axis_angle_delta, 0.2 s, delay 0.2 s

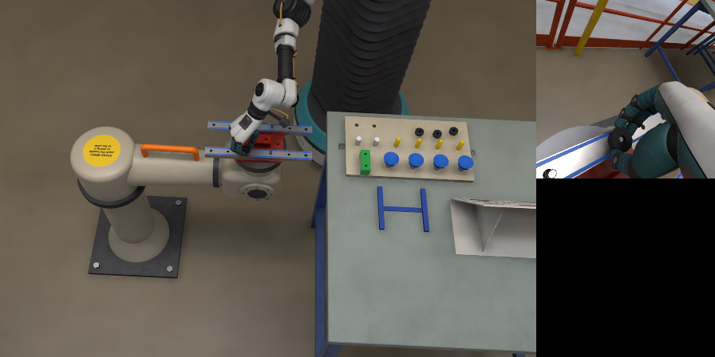R 354 -757 916, 2 1 -100, 17 -98 0, 22, tips 15 27 124, 24 65 125, 7 63 126, -10 43 55, -22 42 51. Base. Camera 1231 -1180 2524, -41 24 -88, 47 88 2

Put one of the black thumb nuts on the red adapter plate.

position: 0.0 0.0 -0.3; gripper: 0.7; thumb: 0.0 0.5 -0.1; index: 0.0 -0.2 0.0; middle: -0.1 -0.2 0.0; ring: 0.0 0.0 0.0; little: 0.1 0.0 0.0
base: 0.0 0.0 0.0
